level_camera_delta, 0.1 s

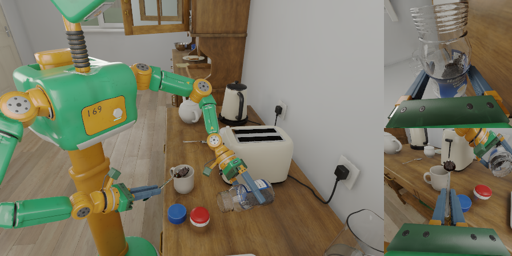R -116 536 531, 74 34 58, 62 0 -79, 10. L 196 529 475, 50 48 -72, -15 87 47, 73. Camera 1419, 0 49 87, 100 -1 0

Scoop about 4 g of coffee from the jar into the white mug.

R506498523500491499491 L500499500500500500490
